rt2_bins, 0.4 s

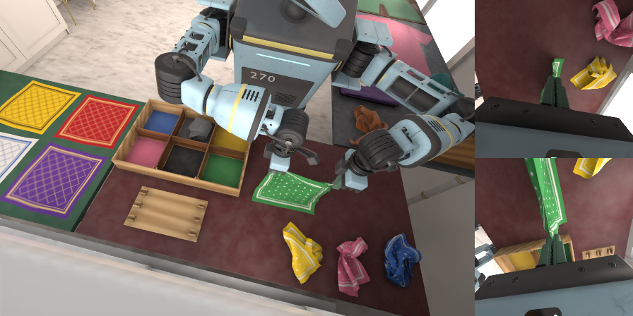R 439 51 200, -1 2 -100, 100 -1 -1, 2. L 439 258 195, 1 0 -100, 100 -5 1, 2. Base. Camera 785 -43 793, -51 -4 -86, -22 97 9

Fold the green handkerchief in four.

0 97 128 94 126 127 128 252 97 128 95 127 129 119 254 128 128 128
